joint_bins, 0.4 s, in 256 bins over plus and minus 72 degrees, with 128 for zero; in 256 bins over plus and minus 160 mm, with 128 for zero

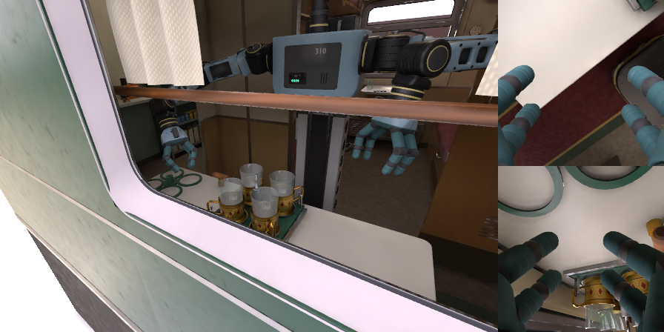R joints 56 71 -69 95 -78 59 38, 498 -289 820, 19 47 -86, -92 40 1, 35, tips 19 -25 131, 19 26 131, -19 25 131, -19 -25 131. L joints 94 86 -94 131 -92 74 -83, 399 271 916, 21 -17 -96, -63 -78 0, 74, tips 19 45 131, 19 -45 131, -19 -45 131, -19 45 131. Torso joints 644. Base. Camera 961 294 1154, -74 -50 -44, -54 84 -5

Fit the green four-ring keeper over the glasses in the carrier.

125 127 130 110 136 132 108 80 128 128 128 128 128 128 128 128 128 128 128 128 128 128 128 128 128 128 128 168 128 128 128 128 128 128 128 128 128 128 128 128 128 128 128 128
